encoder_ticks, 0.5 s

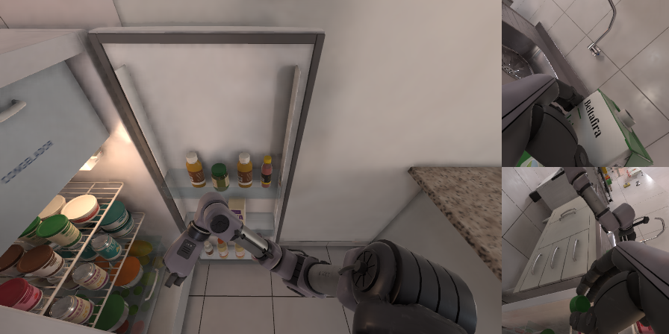R joints 12 14 126 65 -100 -73, 461 -162 911, 43 22 -88, -18 97 16, 21, tips 15 28 124, 22 64 125, 5 64 124, -12 43 55, -28 40 50. L joints 11 2 92 -65 -43 150, 621 373 980, 99 3 -12, 4 -100 0, 83, tips 13 4 125, 25 -94 126, 5 -95 125, -15 -96 122, -38 -94 107. Torso joints 479. Base. Camera 194 -75 1516, 30 -65 -70, -91 -41 0
2184,2205,3477,2787,910,1214,21,15,28,124,22,64,125,5,64,124,-12,43,55,-28,40,50,2174,2074,3099,1313,1556,3755,83,13,4,125,25,-94,126,5,-95,125,-15,-96,122,-38,-94,107,479,0,0,2048

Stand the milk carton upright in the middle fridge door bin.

2184,2204,3476,2786,910,1213,5,16,37,122,22,60,124,5,58,122,-12,42,56,-27,40,51,2210,2047,3165,1484,1598,3538,68,18,-30,127,24,-76,126,5,-85,125,-15,-90,122,-37,-89,109,479,0,0,2048
